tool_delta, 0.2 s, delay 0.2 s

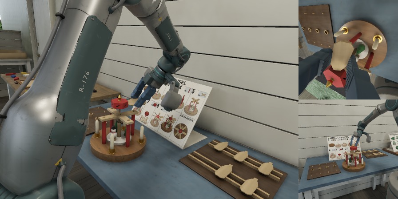R -27 249 700, -51 85 13, 41 38 -83, 34. Base. Camera 442, 2 31 95, 100 -7 0

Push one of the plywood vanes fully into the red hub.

R501499499498500496492 B500500500
